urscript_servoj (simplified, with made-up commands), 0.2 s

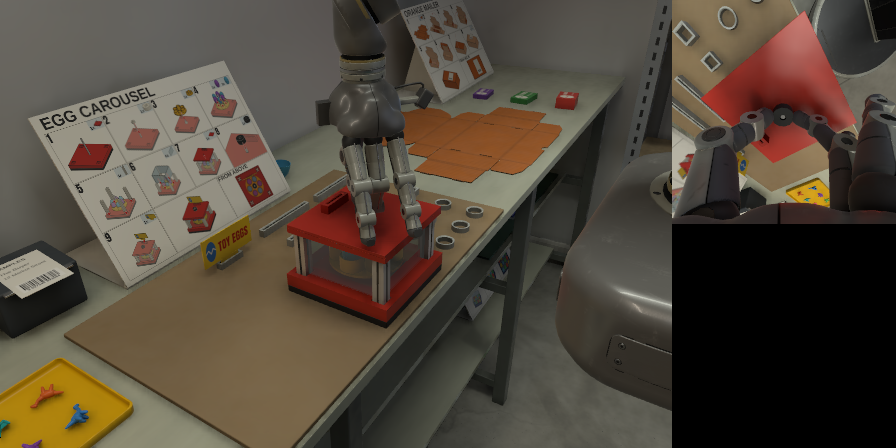R joints -19 31 -37 121 20 44 166, 498 -100 952, -1 1 -100, -80 60 1, 24, tips 0 -26 176, 30 108 170, 0 21 177, -30 95 176. Torso joints 820. Base. Camera 87 510 1314, 53 -70 -48, -81 -59 -4
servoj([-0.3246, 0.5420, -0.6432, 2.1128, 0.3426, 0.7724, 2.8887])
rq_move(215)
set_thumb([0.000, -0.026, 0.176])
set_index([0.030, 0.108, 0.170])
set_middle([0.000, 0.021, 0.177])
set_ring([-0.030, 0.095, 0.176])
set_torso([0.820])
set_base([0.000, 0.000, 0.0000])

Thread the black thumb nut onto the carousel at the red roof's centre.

servoj([-0.3355, 0.5472, -0.6568, 2.1119, 0.3488, 0.7780, 2.6628])
rq_move(212)
set_thumb([0.000, -0.028, 0.176])
set_middle([0.000, 0.023, 0.177])
